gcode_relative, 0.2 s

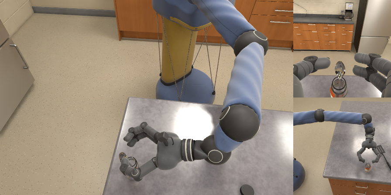R 641 -988 151, -69 -66 -30, -69 73 -3, 47, tips 0 -36 158, 15 34 160, -15 34 160. Camera 940 -1110 758, -53 38 -76, 60 80 -2

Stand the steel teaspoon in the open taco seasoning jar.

G91 G1 X9.2 Y8.6 Z34.0 A1.0 B-1.3 C0.1 S47.2
